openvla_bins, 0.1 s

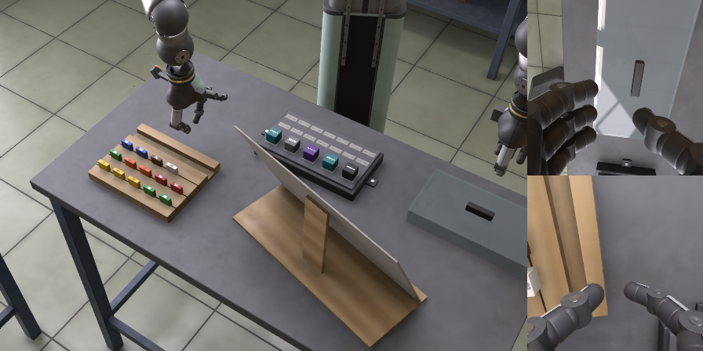R -168 -123 1584, 6 60 80, 56 -68 48, 16, tips 0 -18 144, 23 100 131, 0 15 146, -23 100 131. L 487 -29 1369, 5 61 79, -54 68 -49, 29, tips 0 24 145, 23 -23 147, 0 -23 147, -23 -23 147. Base. Camera 2075, -1 -66 -76

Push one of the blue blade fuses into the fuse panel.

108 129 128 128 128 128 14 128 120 131 128 129 127 128 141 134 128 130 127 128 128 128 128 128 128 60 128 128 128 128 128 128 128 128 128 128 128 128 128 128 128
